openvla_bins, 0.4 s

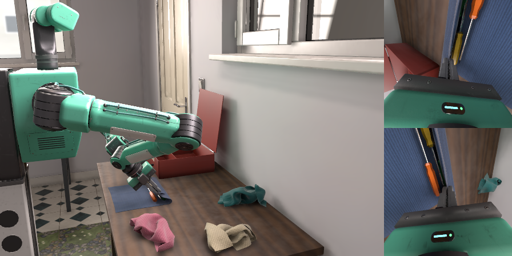R -143 258 1408, 62 69 38, 71 -69 9, 3. L -199 223 1560, 61 69 39, -72 69 -9, 3. Base. Camera 618, -2 -97 -23

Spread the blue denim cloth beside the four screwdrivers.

115 130 124 118 121 155 7 117 130 124 119 121 154 0 128 128 128
